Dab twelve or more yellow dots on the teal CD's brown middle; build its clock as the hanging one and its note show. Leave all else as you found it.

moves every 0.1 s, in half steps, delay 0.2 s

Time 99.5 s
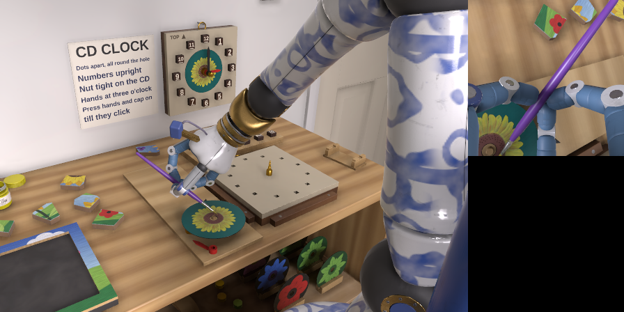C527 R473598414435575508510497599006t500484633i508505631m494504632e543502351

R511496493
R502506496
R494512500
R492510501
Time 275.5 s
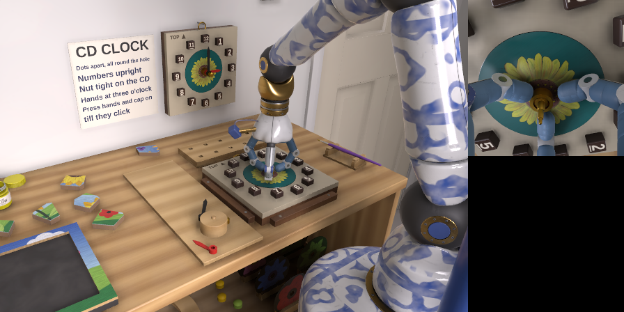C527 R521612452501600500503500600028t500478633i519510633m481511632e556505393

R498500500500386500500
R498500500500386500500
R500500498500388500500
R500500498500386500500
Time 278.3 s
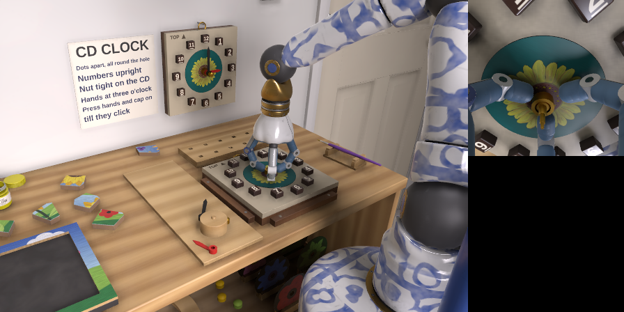C527 R522612452501600500586499448028t500478632i519511632m481511632e585511419

hold
R500500500
Rt500503499i498499500m502499500
Rt500505499i496498500m504498500e506506506
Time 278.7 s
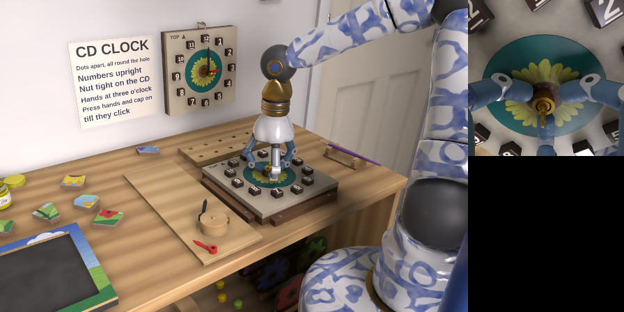C527 R522612452500600500590500456028t500478633i519511632m481511632e589514423

R498498498t500505500
Rt500504500i496498500m504498500
R500498500500506500500t500498500i496498500m504497500
R500500500500544500500i496498500m500499500
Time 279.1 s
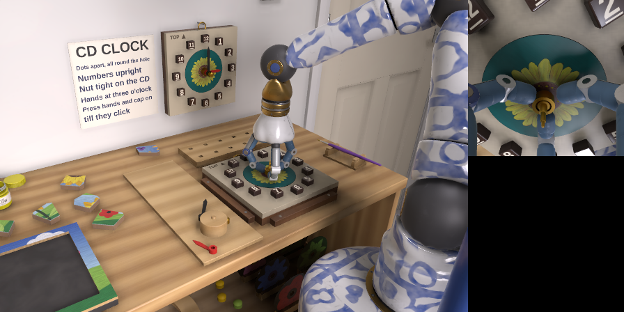C527 R521612452500600500589500455022t500482632i517510632m484509632e590515424

R500500500500586500500i496497500m499500500
R498500500500608498500i498499500
R498500500500612500500t500503499i498499498m504497498
R498500500500614500500t500505498i495498496m507495496
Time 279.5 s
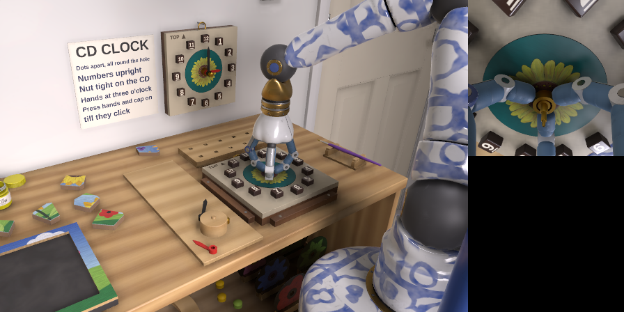C527 R521611452500600500572500430020t500480632i513507633m485509633e587513420

R498500500500614500500t500506497i492497494m509494494
R498500502500614498500m508495495
R498498502500614498500i492497495
R498498502500614500500t500503499
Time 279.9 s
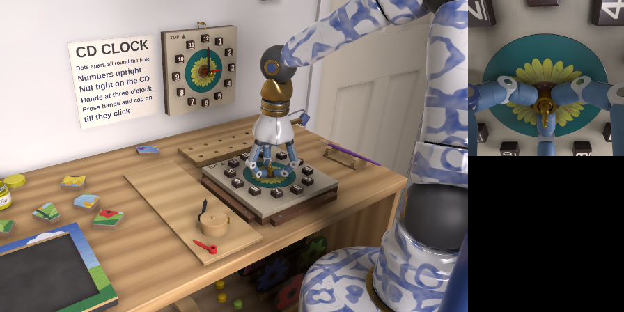C527 R521612451500600500499500400016t500483631i514507632m486508632e580508412

R498498504500614500500
R498498504498614500500e486496493
R498498504498614500500
R500498504500612498500
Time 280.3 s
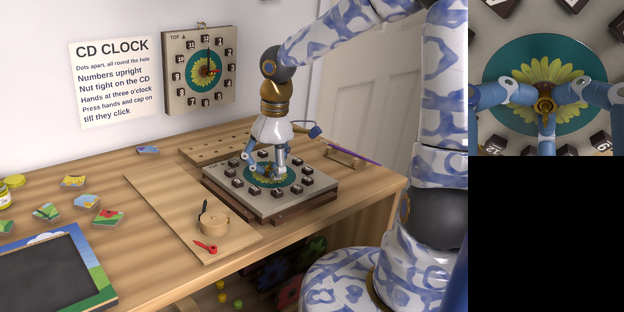C527 R521612451500600500426500433016t500483631i514506632m487508632e575506408

R500498506500614498500t500503498
R500500506500614500500m506496496
R500498506500612500500i491498495
R502498506500612500500
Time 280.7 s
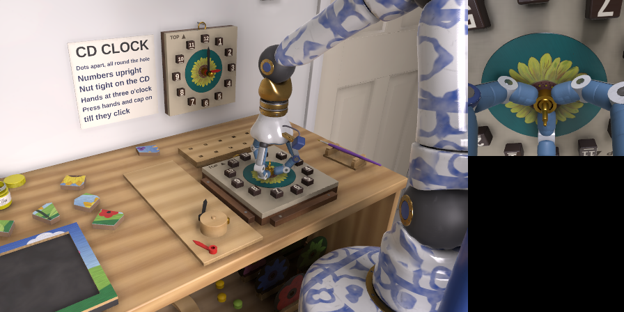C527 R521612452500600500400500508016t500483632i514506632m487508632e571505406

R502500504500614500500
R502498504500614500500
R502498504498614500500
R504500504498614500500
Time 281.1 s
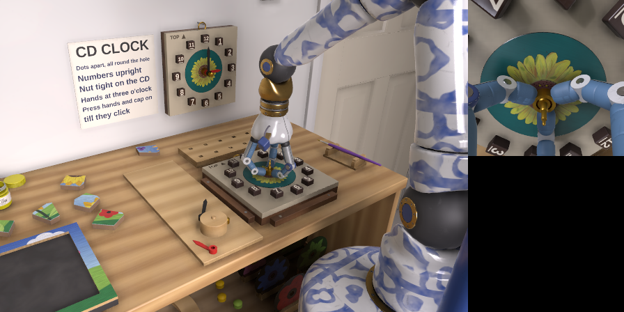C527 R521612452500600500438500578016t500482632i514506632m488507632e569505403

R504500502498614498500
R504498502500614498500
R504498502500612498500e500500498
R504498502500612500500
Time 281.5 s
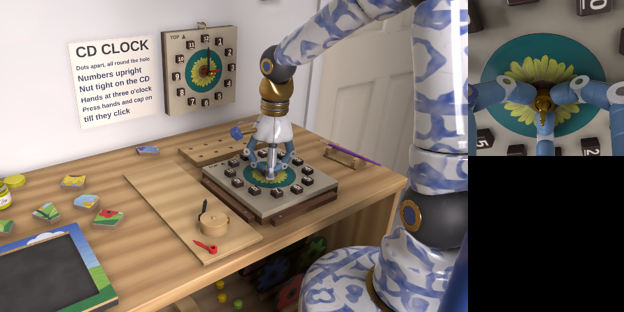C527 R521612452500600499514501599016t500481632i514505632m487507632e567505402

R504500502500612500500
R502500500500614500500
R502500500498614500500t500506496i494498496m507498496
R502498500498614500500
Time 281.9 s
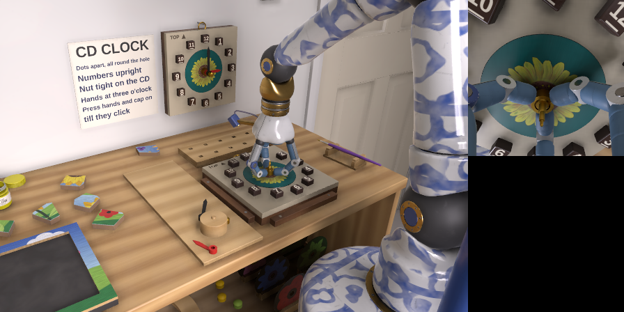C527 R521612452500600500582500558016t500481632i512506632m486507632e567505401

R500498500500614498500
R500500500500614498500
R500500500500608498500
R502500500498580500500e487500491
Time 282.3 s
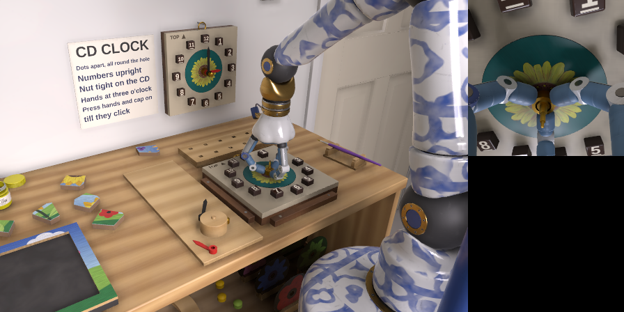C527 R521612452500600500598500479016t500482631i512506632m486508633e565504400

R502500500498548500500
R500502500500532500500t500503498m507494495
R500502500500528498500
R500500500500528498500
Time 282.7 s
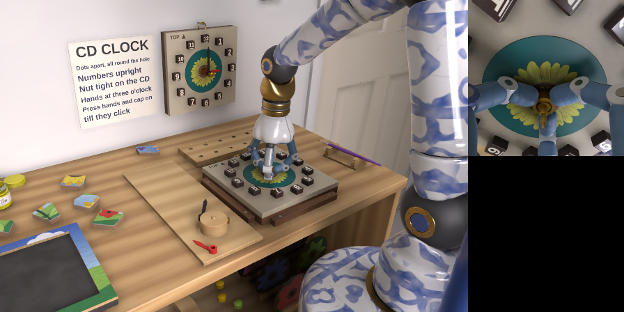C527 R521612452500600499570500429016t500483631i513506632m486510633e563504398

R502500502500528498500
R502500502500528498500
R500500502500526500500
R500500502502516500500e464510477
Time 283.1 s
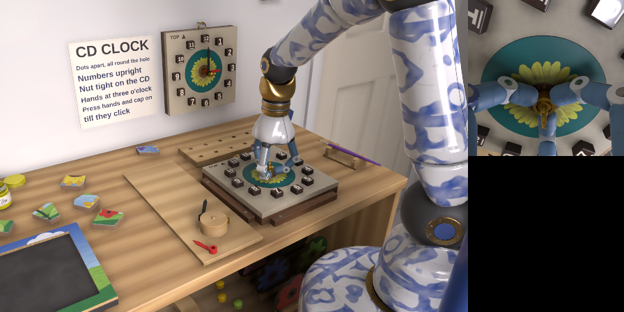C527 R521612451500600499554499416016t500483631i513506632m486510632e553505391

hold
Rt500503499i493499496m506493495
hold
Rt500502499i495499498m505495497
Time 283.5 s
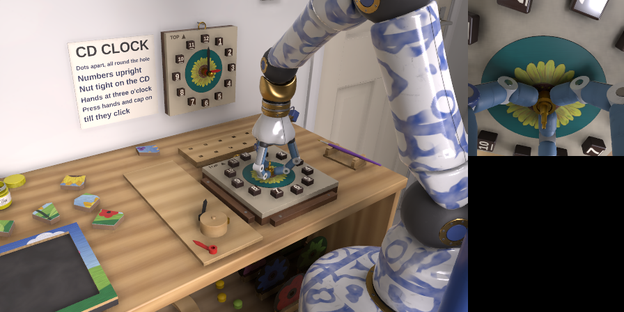C527 R521612451500600500543500410016t500483631i513506632m487510632e546507386

Rt500501499i499499499m502499499
Rt500499500i501500500m500501500
R502500502t500498500i501500500m499501500
R502500502t500498500i502501500m498501500
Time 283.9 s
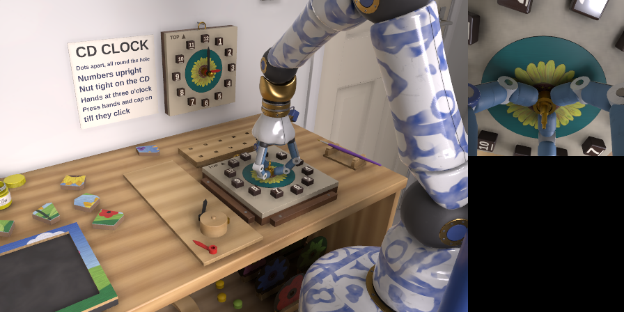C527 R521612451500600500543500410016t500483631i513506632m486510633e546507386

Rt500497500m498501500
Ri503501500m498501500
Rm498501500
hold
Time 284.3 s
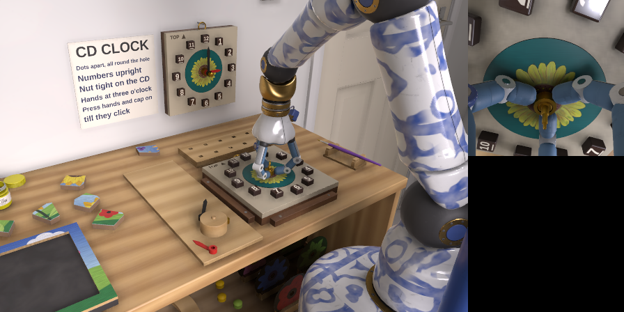C527 R521612452500600500543500410021t500481631i515507632m484511633e546507386

Rm498501500
R500500500500490500500
R500500500500450500500e498502500
R502500500500410500500m499500500
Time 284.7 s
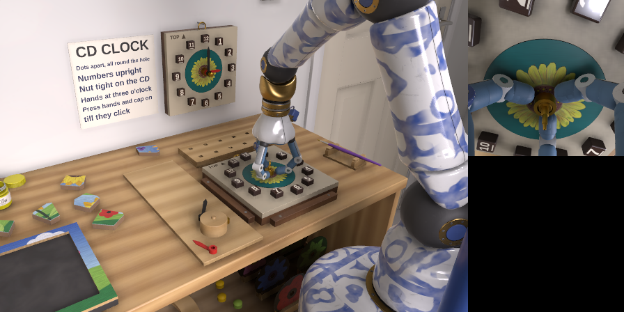C527 R521612452500600500543500410025t500479631i517508632m482512633e546507386

R502500500500390500500m500499500
R502500502500386500500
R500498502500386500500m501500500
R500498502500388500500i501501500m500501500
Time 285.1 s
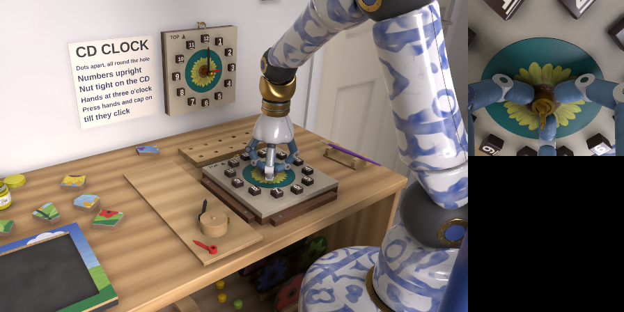C527 R521612452500600500583500444025t500479631i517508632m481512632e548507387

R500498502500386502500i502502500m500501500
R500500502500386502500t500500501m499500500
R500500502500388502500i501502500
R500500502502388500500m500499500
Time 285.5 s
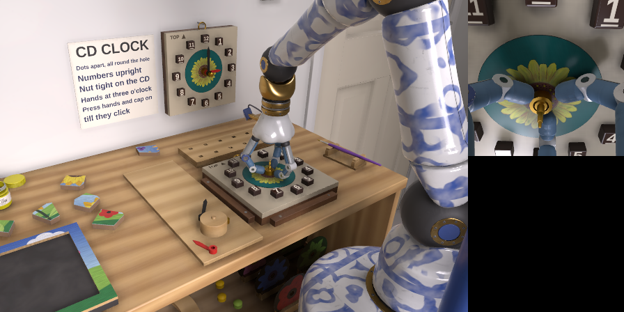C527 R521612452500600500597500523026t500479631i518508632m482512632e552506390

R498498502502388500500
R498498500500386500500
R500500500500386500500t500501499
R500500500500386502500
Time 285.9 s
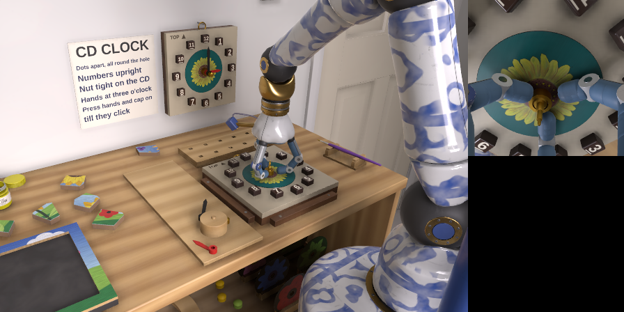C527 R521612452500600500551500586028t500478633i519510632m481512632e555505392

R498500500500388502500
R498498500500386500500
R498498500500384500500
R500500500500386500500
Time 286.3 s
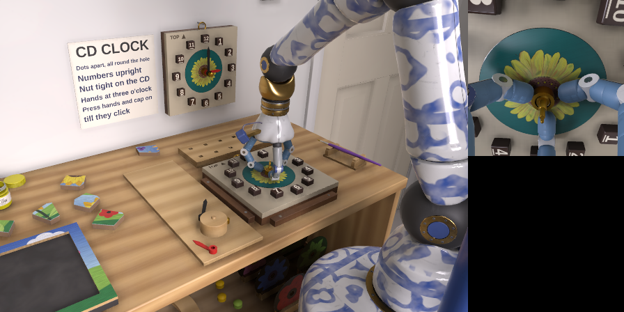C527 R521612452500600500472500596027t500478632i519510632m481512632e557505394

R500500500500388500500
R500500498500386500500
R498500498500388500500t500499501
R498500498500386500500
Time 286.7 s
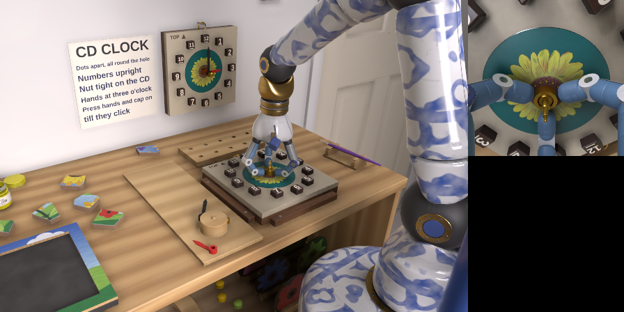C527 R521611452500600500410500544027t500479632i519510632m481512632e558505395

R500498498500386500500m499499500
R502498498500386502500
R502500498500388502500i500501500
R502500500502386500500
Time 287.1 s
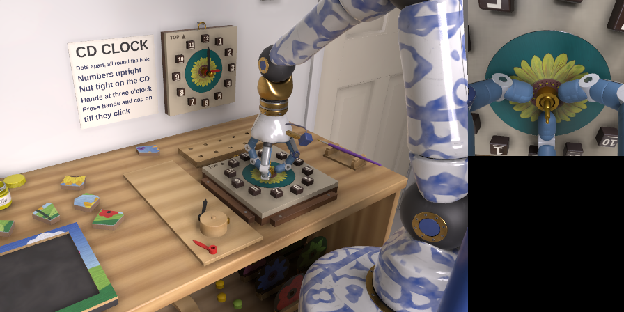C527 R521611452501600499406500465028t500478632i519510632m481511632e560505396

R502500500502388500500
R502498498500386500500
R500498498500386500500
R500498500500394500500e500500498
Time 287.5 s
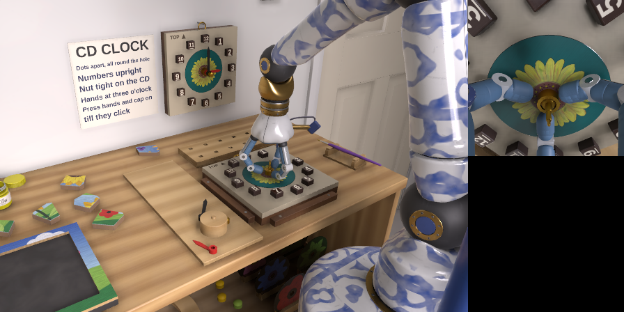C527 R521611452500600500461500408028t500478633i519511632m481511632e561504397

R502500500500424500500
R502500500500452500500
R502500500500468502500
R500500500500470502500
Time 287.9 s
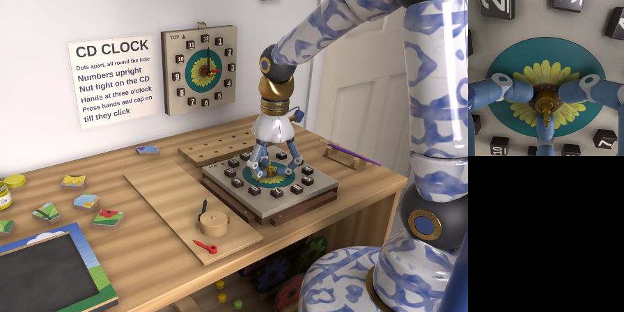C527 R521611452501600500531499405028t500478633i519511632m481511632e562504397

R500502500500470500500e523500520
R500502500500470498500e542502535
R502500502500472500500e549504540
R500500498500466500500e555510546
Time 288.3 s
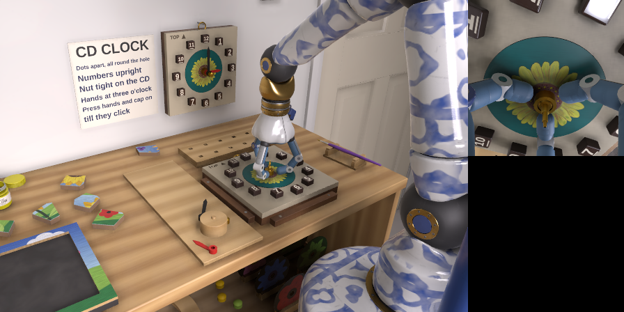C527 R521612451500600499552499415028t500478633i519511632m481511632e564504398

R500500498498458502500e566516559
R500498500498454502500e575526572
R498498500500452502500e579538578
R498498500500452502500e577548580
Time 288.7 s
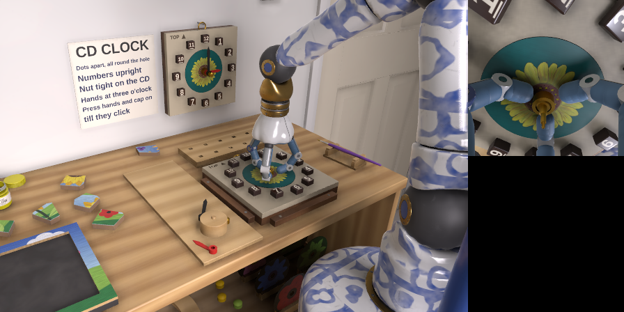C527 R522612452501600500572499430028t500478632i519511632m481511632e575506408

R498498500500468502500e550538556
R498498500
R498498498500498500500
hold
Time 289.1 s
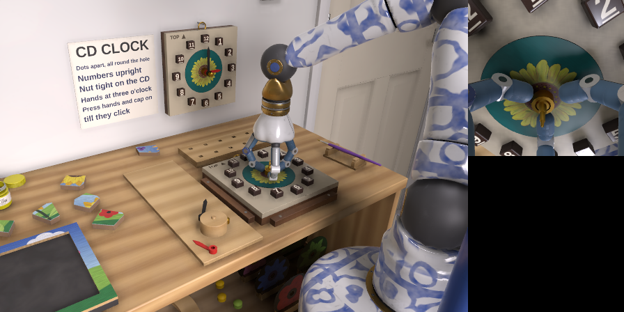C527 R522611452500600500589500455028t500478633i519511632m481511632e589514423

Rt500502500i498499500m502499500
Rt500505500i496497500m504498500e504504506
R498500498m504498500
Rt500504500i496497500m504498500e505506508
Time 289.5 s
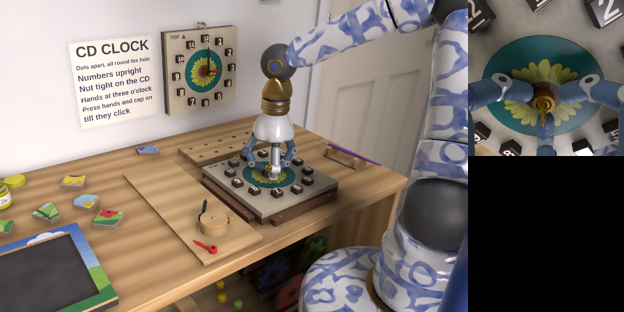C527 R521611452500600500590500456028t500478633i519511632m481510632e589515423

R500500498500504500500t500499500i496498500m504498500
R502500498500540500500i496498500m504498500
R500500498500584498500t500501499i499499499m501499499
R498500500500608498500t500505498i497498497m503498497
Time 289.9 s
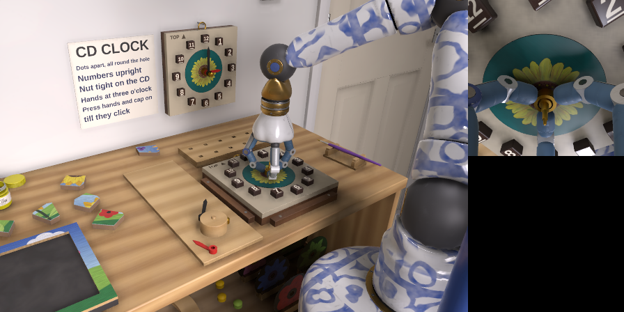C527 R521611452500600500589500455018t500482633i514508633m485508633e590516424

R498500500500612500500t500507496i494497495m505496495
R498500500500614500500
R498500500500614500500t500504497
R498498502500614500500t500504498
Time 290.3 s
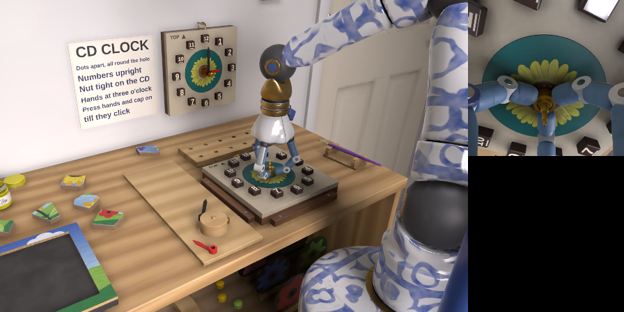C527 R521611451500600500540500409016t500483632i514507632m486508632e584510417

R498498502500614498500m505495497
R498498502500614498500
R498498502500614500500
R498498502500612500500
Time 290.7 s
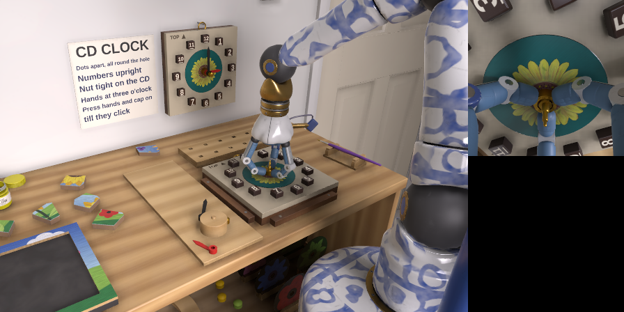C527 R521612451500600500461500408016t500483632i514507632m487508631e577507410

R500500504500612500500
R500498504500612500500
R500498504498614500500
R500500504498612500500
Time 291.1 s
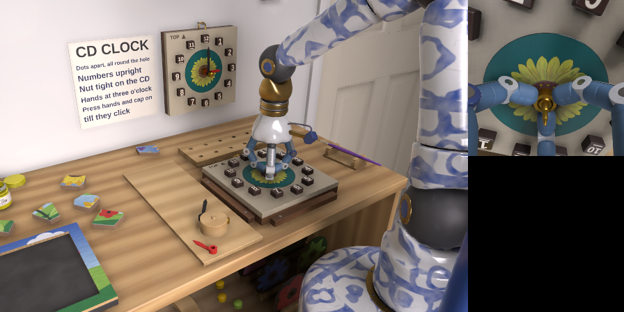C527 R521612452500600500406500465016t500483632i514507632m487508632e573506406

R500500504500612498500
R500498504500614498500
R502498504500614500500e496500498
R502500504500612500500i493498496m503496497
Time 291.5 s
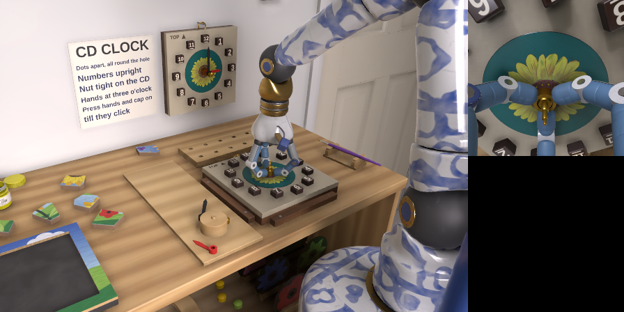C527 R521612452500600500411500545016t500483632i514507632m487508632e570505404

R502500504500612500500
R502498502500614500500
R502498502500614500500
R504500502498614500500
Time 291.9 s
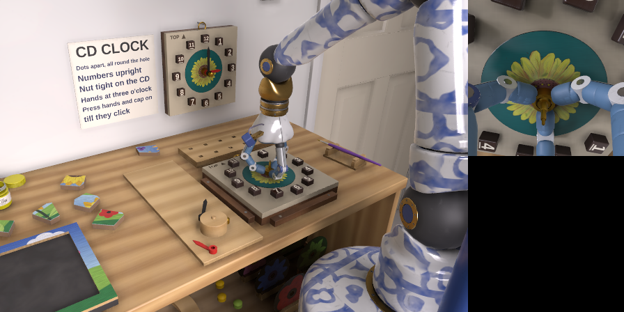C527 R521612452500600500471500596016t500482633i514506632m487507632e569505403

R504500502498612500500
R504500500500614498500
R502500500500614498500
R502500500500614500500
